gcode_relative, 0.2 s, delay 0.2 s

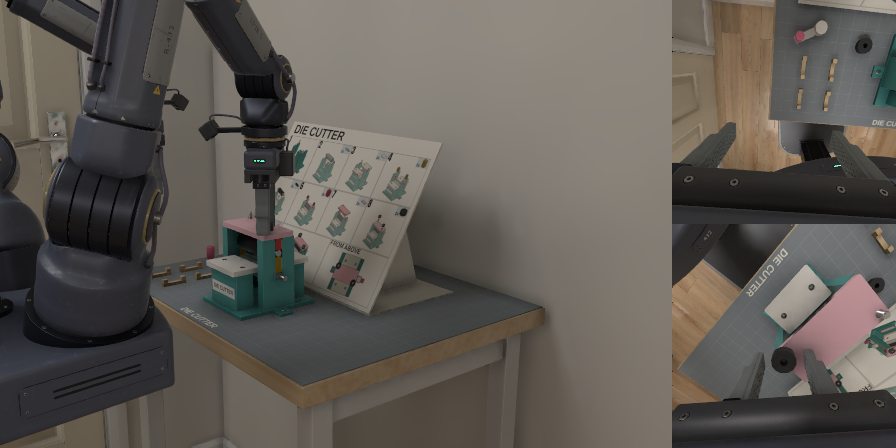R 367 -126 148, 0 0 -100, 73 69 0, 44. L 339 199 170, 0 -1 -100, -10 -99 1, 110. Base. Camera -352 -1029 422, 67 70 -23, 72 -69 1

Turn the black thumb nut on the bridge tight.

T1 G91 G1 X0.4 Y0.0 Z0.6 A0.0 B0.1 C23.3 S20.5
